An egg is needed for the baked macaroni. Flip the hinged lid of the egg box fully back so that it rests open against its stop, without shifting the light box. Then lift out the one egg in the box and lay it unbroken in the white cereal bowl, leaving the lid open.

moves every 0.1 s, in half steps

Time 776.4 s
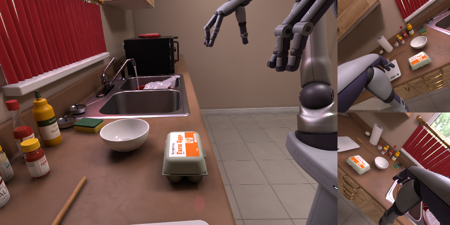C523 R551512429500600500401500487106t516488636i528615637m506616638r482616634 L558513331500600500599500513106t517512636i528385637m505384638r482384634

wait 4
Rm500490501r500497501
Rm500468498r502479501
Rm500441483r505439488
Rm500438468r506429470
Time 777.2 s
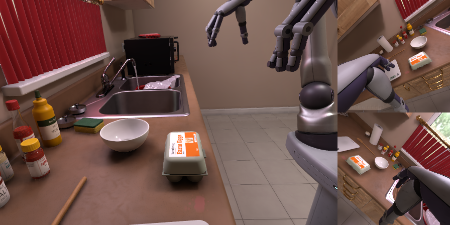C523 R551512429500600500401500487094t516488636i528615637m506582635r485589635 L558513331500600500599500513106t517512636i528385637m506384638r482384634

Rm500455464r504445458
Rr502473466
hold
Rm500498496r500496492
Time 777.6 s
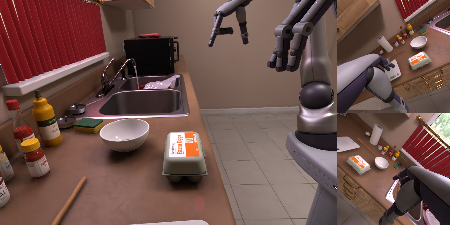C523 R551512429500600500401500487072t517488636i528615637m505537600r489532592 L558513331500600500599500513106t517512636i528385637m506384638r482384634

hold
hold
hold
R480508486500502504500t500504501i500495501
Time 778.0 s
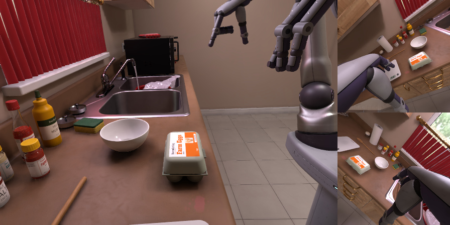C523 R551512429500600500401500487071t517488636i528615637m505536598r489531589 L558513331500600500599500513106t517512636i528385637m506384638r482384634

R460518472500502508500t500510501i499490501
R438530459500504510500t500508501i499487501
R426536451498506514500t500505500i500496500
R417542445498506516500t500504500i500497500
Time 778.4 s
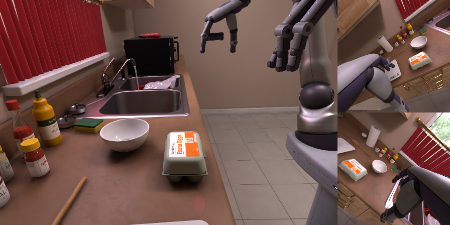C523 R538518421493600500401493490056t517497637i527603639m506536598r489531589 L558513331500600500599500513106t517512636i528385637m506384638r482384634

R417542445498506518500t500502500i500501500
R417544443498506518500t500508501i499492501m500499499r500499498
R419546443498506516500t500502500i500499500m500500501r500500499
R421546445498506516500t500507500i500495500m500500499r500500499
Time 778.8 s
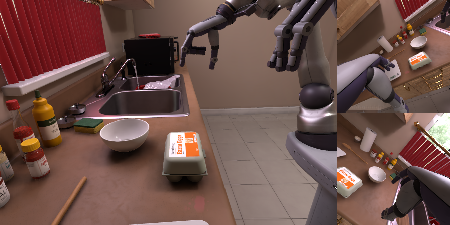C523 R520527409481598500402481495048t517503637i527599639m505536598r489530587 L558513331500600500599500513106t517512636i528385637m506384638r482384634

R419548445498506518500t500518500i499484500m500499496r500499496
R419552445498506518500t500501500i500501500m500501500r500500501
R421552445498506518500t500493499i501506499m500501502
R423552447498506518500
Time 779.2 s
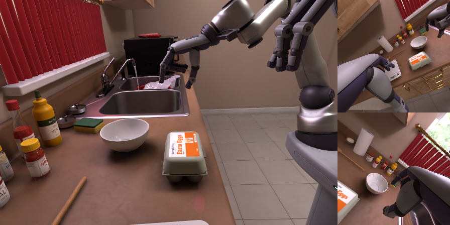C523 R502537398470595501405470499043t517507637i527597639m505536598r489530587 L558513331500600500599500513106t517512636i528385637m505384638r482384634

R423556447498506518500m500500501
R426560449498506518500
R428562449498504516500
R436558457498504512500
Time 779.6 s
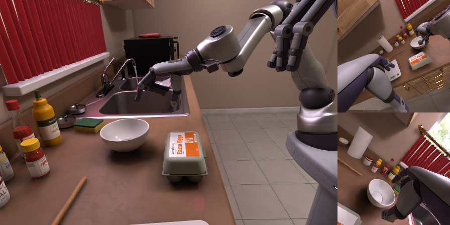C523 R485550386459591502409459503051t517502636i527601638m505537599r489530588 L558513331500600500599500513106t517512636i528385637m506384638r482384634

R448550464
R464536476
R476526486500500502500
R488512492
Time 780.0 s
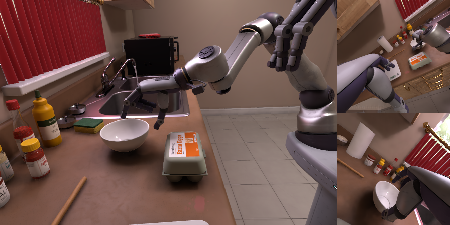C523 R477559381457590502410457504051t517502636i527601638m505537599r489530588 L558513331500600500599500513106t517512636i528385637m506384638r482384634

hold
hold
R500500500
hold
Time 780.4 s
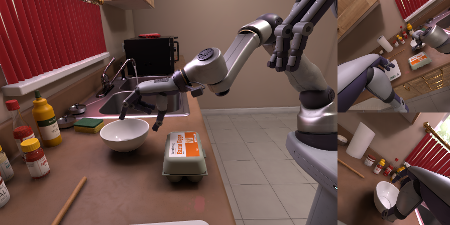C523 R476559380456590502410456504051t517502636i527601638m505537599r489530588 L558513331500600500599500513106t517512636i528385637m505384638r482384634

hold
hold
hold
hold
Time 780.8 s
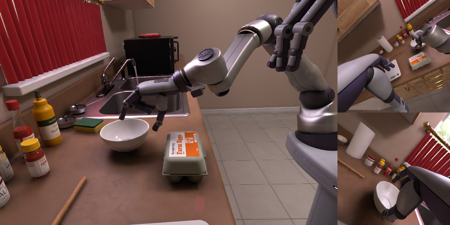C523 R476559380456590502410456504051t517502636i527601638m506537599r489530588 L558513331500600500599500513106t517512636i528385637m505384638r482384634

hold
hold
hold
hold
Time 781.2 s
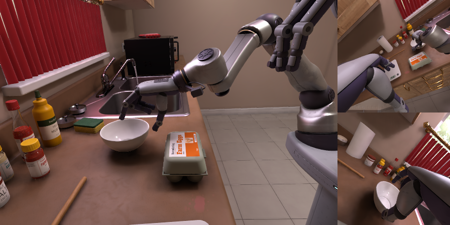C523 R476559380456590502410456504051t517502636i527601638m506537599r489530588 L558513331500600500599500513106t517512636i528385637m505384638r482384634

hold
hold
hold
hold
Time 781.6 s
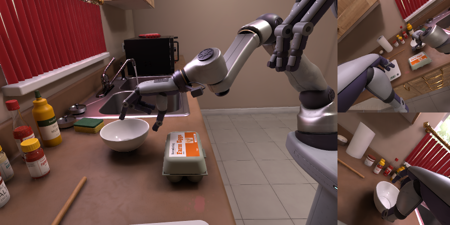C523 R476559380456590502410456504051t517502636i527601638m505537599r489530588 L558513331500600500599500513106t517512636i528385637m506384638r482384634

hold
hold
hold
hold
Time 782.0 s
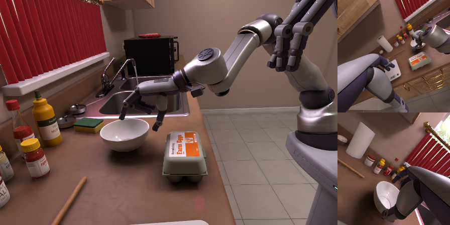C523 R476559380456590502410456504051t517502636i527601638m505537599r489530588 L558513331500600500599500513106t517512636i528385637m506384638r482384634

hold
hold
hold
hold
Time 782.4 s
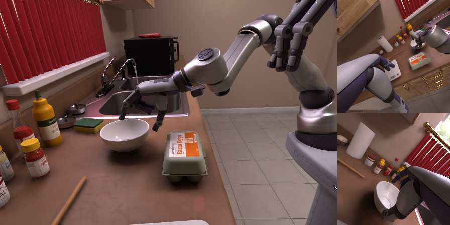C523 R476559380456590502410456504051t517502636i527601638m505537599r489530588 L558513331500600500599500513106t517512636i528385637m506384638r482384634

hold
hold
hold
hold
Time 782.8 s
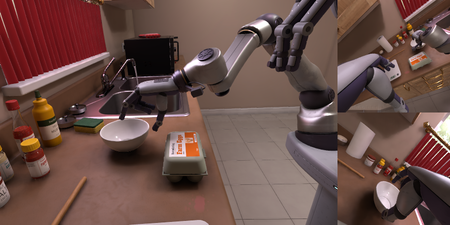C523 R476559380456590502410456504051t517502636i527601638m505537599r489530588 L558513331500600500599500513106t517512636i528385637m506384638r482384634

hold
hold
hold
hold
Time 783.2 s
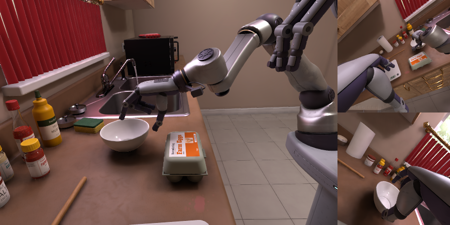C523 R476559380456590502410456504051t517502636i527601638m505537599r489530588 L558513331500600500599500513106t517512636i528385637m505384638r482384634

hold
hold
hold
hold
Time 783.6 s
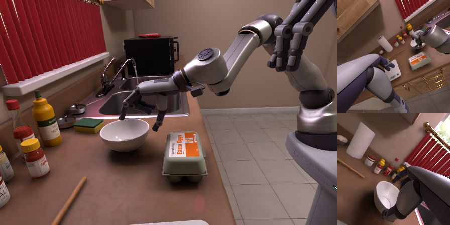C523 R476559380456590502410456504051t517502636i527601638m505537599r489530588 L558513331500600500599500513106t517512636i528385637m505384638r482384634

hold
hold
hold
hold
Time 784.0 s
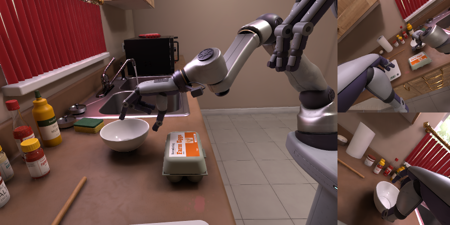C523 R476559380456590502410456504051t517502636i527601638m505537599r489530588 L558513331500600500599500513106t517512636i528385637m505384638r482384634

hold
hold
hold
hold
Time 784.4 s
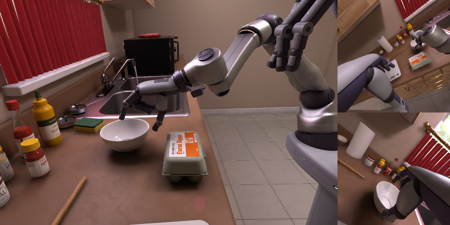C523 R476559380456590502410456504051t517502636i527601638m505537599r489530588 L558513331500600500599500513106t517512636i528385637m506384638r482384634

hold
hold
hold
R490518504
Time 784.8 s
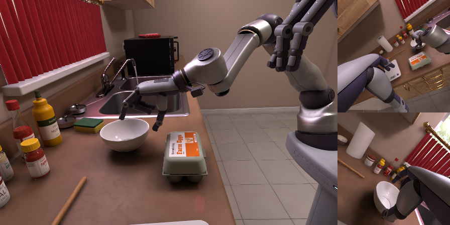C523 R476559380456590502410456504051t517502636i527601638m506537599r489530588 L558513331500600500599500513106t517512636i528385637m505384638r482384634

R482536508
R480540508
R482528506
R476518506
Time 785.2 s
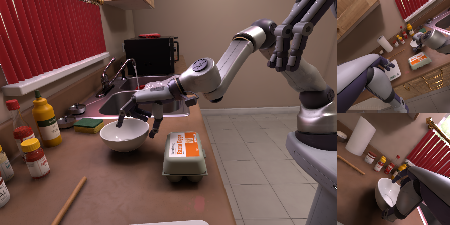C523 R472566382456590502410456504051t517501636i527601638m506537599r489530588 L558513331500600500599500513106t517512636i528385637m505384638r482384634

R468508508
R458504510
R450502512
R450500510t499501501
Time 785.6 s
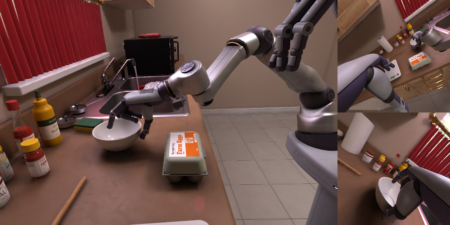C523 R464567384457590502410457504052t517500636i527601638m506537599r489530588 L558513331500600500599500513106t517512636i528385637m506384638r482384634

R458498510
R472500506
R486500504
R506494498t500502500
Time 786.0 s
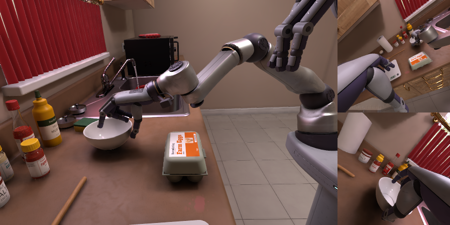C523 R458567386457590502410457504052t516500637i527601638m505537599r489530588 L558513331500600500599500513106t517512636i528385637m505384638r482384634

R522488494
R532468492t500501500
R536452492t500499500
R552444484500500502500
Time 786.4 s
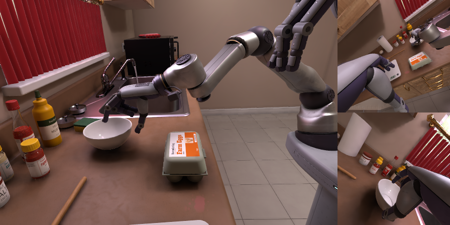C523 R463562385456590502410456504050t516502637i527601638m505537599r489530588 L558513331500600500599500513106t517512636i528385637m506384638r482384634

R568446473500500504500
R582454469500500510500
R588468467502500516500
R592478465502500520500
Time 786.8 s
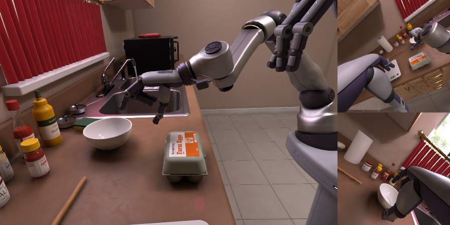C523 R480551378449586502414449504051t516501637i527601638m506537599r489530588 L558513331500600500599500513106t517512636i528385637m506384638r482384634

R592486465500500518500
R594494465500500518500
R592502465502500520500
R594510463502500520500
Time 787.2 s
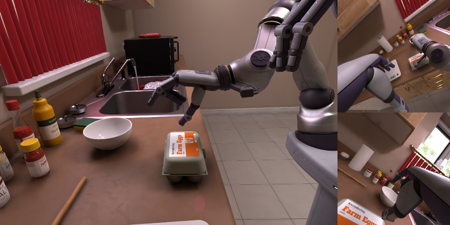C523 R497548371438578503422438504051t516501637i527601638m506537599r489530588 L558513331500600500599500513106t517512636i528385637m505384638r482384634

R592518463502500518500
R588530465502500520500
R580544469500500520500
R562556475500500516500
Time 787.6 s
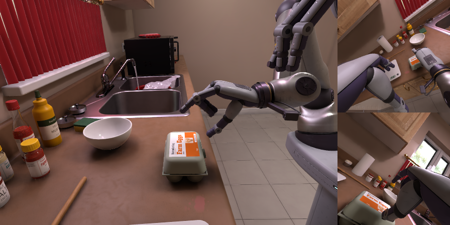C523 R518554363425566503434425503051t516501637i527601638m505537599r489530588 L558513331500600500599500513106t517512636i528385637m505384638r482384634

R540558484502500512500
R518552492502502508500
R504536496
R498520498
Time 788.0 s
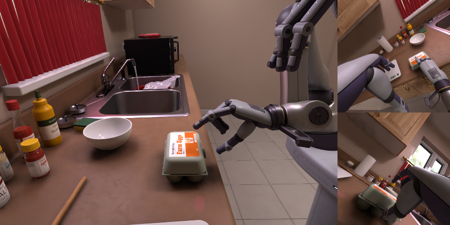C523 R523564360421561504439421503051t516501637i527601638m505537599r489530588 L558513331500600500599500513106t517512636i528385637m505384638r482384634

hold
hold
hold
hold
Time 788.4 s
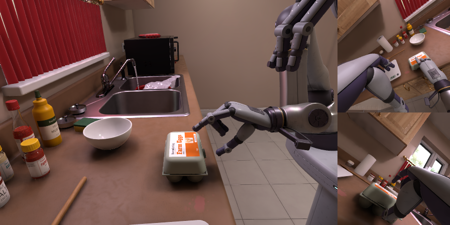C523 R523565360421561504439421503051t516501637i527601638m506537599r489530588 L558513331500600500599500513106t517512636i528385637m506384638r482384634

hold
hold
hold
hold
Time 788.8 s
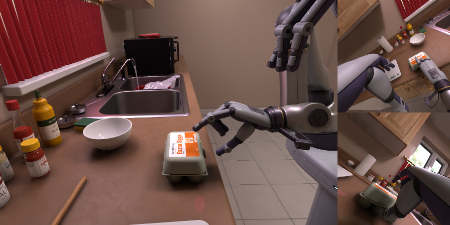C523 R523565360421561504439421503051t516501637i527601638m506537599r489530588 L558513331500600500599500513106t517512636i528385637m505384638r482384634

hold
hold
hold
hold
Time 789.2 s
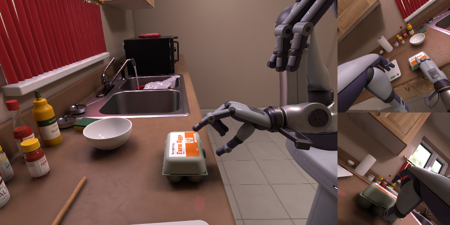C523 R523565360421561504439421503051t516501637i527601638m506537599r489530588 L558513331500600500599500513106t517512636i528385637m505384638r482384634

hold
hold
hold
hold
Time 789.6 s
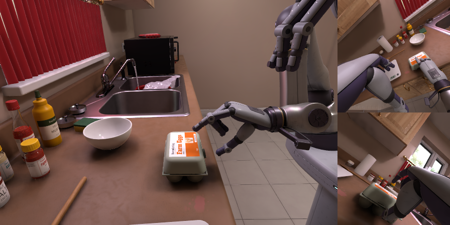C523 R523565360421561504439421503051t516501637i527601638m505537599r489530588 L558513331500600500599500513106t517512636i528385637m506384638r482384634

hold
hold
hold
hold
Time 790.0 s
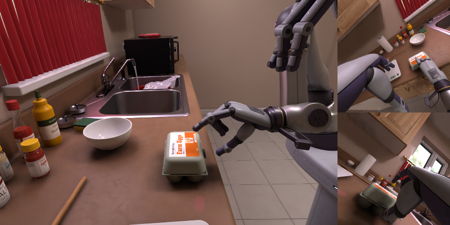C523 R523565360421561504439421503051t516501637i527601638m506537599r489530588 L558513331500600500599500513106t517512636i528385637m505384638r482384634

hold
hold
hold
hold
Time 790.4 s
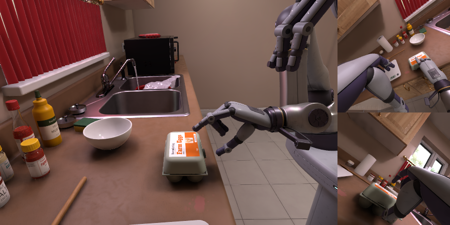C523 R523565360421561504439421503051t516501637i527601638m506537599r489530588 L558513331500600500599500513106t517512636i528385637m506384638r482384634

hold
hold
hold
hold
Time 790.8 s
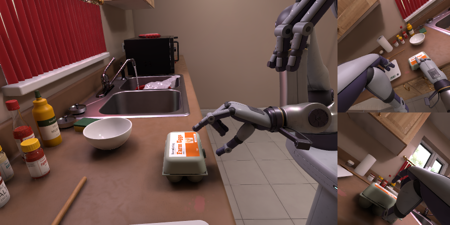C523 R523565360421561504439421503051t516501637i527601638m506537599r489530588 L558513331500600500599500513106t517512636i528385637m506384638r482384634

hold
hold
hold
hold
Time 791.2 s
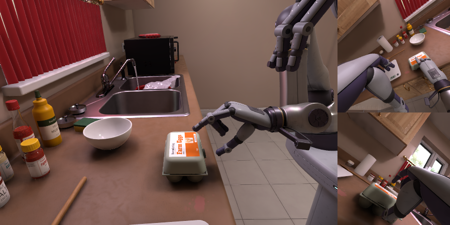C523 R523565360421561504439421503051t516501637i527601638m506537599r489530588 L558513331500600500599500513106t517512636i528385637m506384638r482384634

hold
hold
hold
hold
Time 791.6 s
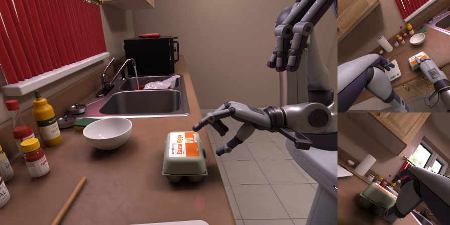C523 R523565360421561504439421503051t516501637i527601638m506537599r489530588 L558513331500600500599500513106t517512636i528385637m506384638r482384634

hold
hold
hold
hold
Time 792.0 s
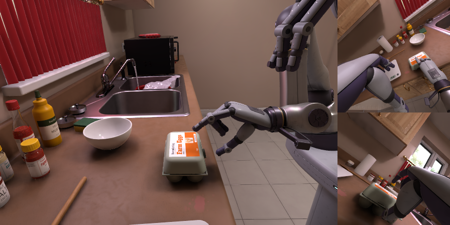C523 R523565360421561504439421503051t516501637i527601638m506537599r489530588 L558513331500600500599500513106t517512636i528385637m505384638r482384634

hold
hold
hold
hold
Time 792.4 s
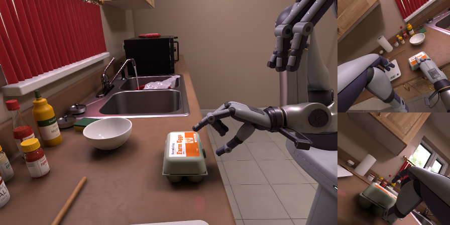C523 R523565360421561504439421503051t516501637i527601638m505537599r489530588 L558513331500600500599500513106t517512636i528385637m506384638r482384634

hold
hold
R490506500
R478512500
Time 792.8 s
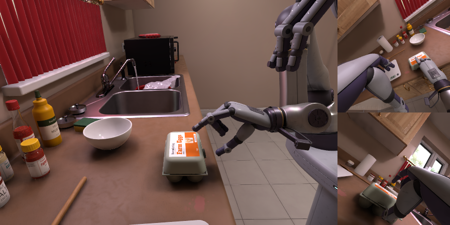C523 R522565360421561504439421503051t516501637i527601638m505537599r489530588 L558513331500600500599500513106t517512636i528385637m505384638r482384634

R470512500
R472506498
R476504500
R484500500
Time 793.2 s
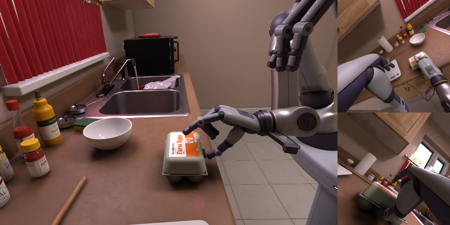C523 R517567360421562504439421503051t516501637i527601638m505537599r489530588 L558513331500600500599500513106t517512636i528385637m505384638r482384634

R490496500
R496490500
R498482500
R498474500
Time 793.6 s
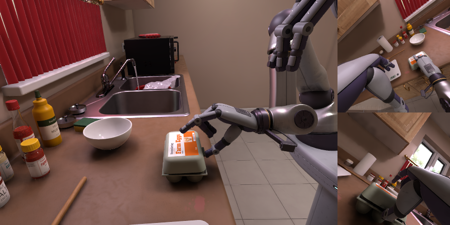C523 R515565360421561504439421503051t516501637i527601638m506537599r489530588 L558513331500600500599500513106t517512636i528385637m506384638r482384634

R494464500
R488454500
R482446500
R474442500
